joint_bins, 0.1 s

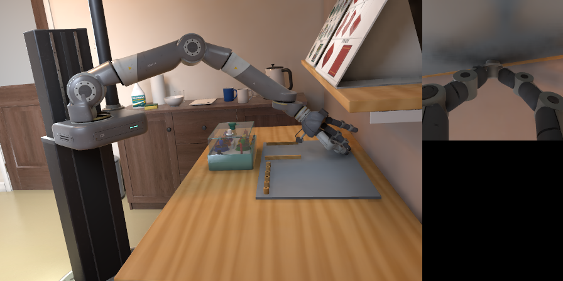R joints -56 70 -10 60 -72 27 7, 710 603 34, 74 20 -64, -17 98 10, 11, tips 0 -18 176, 30 117 163, 0 16 178, -30 117 163. Torso joints 702. Base. Camera 1184 -564 422, -67 69 -26, 73 68 -9

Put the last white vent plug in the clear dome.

128 125 128 131 128 128 127 0 128 128 128 128 128 128 128 128 128 128 128 128 128 128 128 128
